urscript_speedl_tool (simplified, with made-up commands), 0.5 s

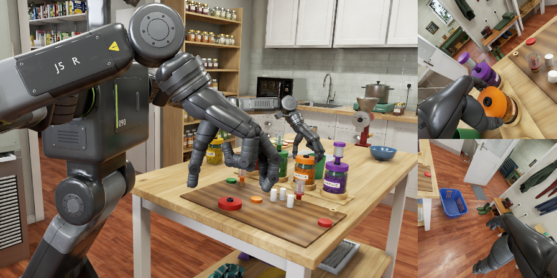R 35 164 472, 0 100 0, 100 0 1, 91, tips 15 -6 124, 24 100 125, 6 100 125, -10 41 66, -21 39 60. L 395 351 1305, 1 100 0, -75 1 66, 72, tips 22 -5 124, 23 -92 125, 5 -91 125, -10 -42 56, -22 -42 51. Base. Camera 480, 1 21 98, 100 -3 0

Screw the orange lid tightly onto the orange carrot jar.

right: speedl(in_tool([0.001, 0.002, 0.000, 0.00, 0.00, 0.00]), a=5)
right: rq_move(13)
right: set_thumb([0.000, 0.000, 0.000])
right: set_index([0.000, 0.000, 0.000])
right: set_middle([0.000, 0.000, 0.000])
right: set_ring([0.000, 0.000, 0.000])
right: set_little([0.000, 0.000, 0.000])
left: speedl(in_tool([-0.011, -0.001, -0.023, 0.01, -0.01, -0.08]), a=5)
left: rq_move(101)
left: set_thumb([0.004, 0.077, 0.022])
left: set_index([0.004, -0.038, 0.002])
left: set_middle([0.000, -0.037, 0.008])
left: set_ring([0.000, 0.000, 0.000])
left: set_little([0.000, 0.000, 0.000])
set_base([0.000, 0.000, 0.000])
